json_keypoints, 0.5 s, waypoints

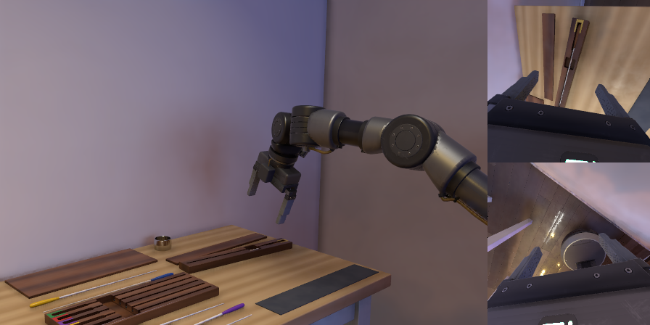R 532 61 32, 0 0 -100, 0 -100 0, 110. L 570 760 141, 30 25 -92, -72 -58 -39, 110. Camera -728 793 462, 99 2 -17, 2 -100 1
{"right": {"points": [531.9, 60.8, 152.4, 531.9, 125.6, 32.4, 531.8, -4.4, 32.5]}, "left": {"points": [534.1, 730.2, 251.8, 523.9, 722.9, 116.0, 616.8, 797.8, 166.9]}}

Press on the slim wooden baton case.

{"done": true}
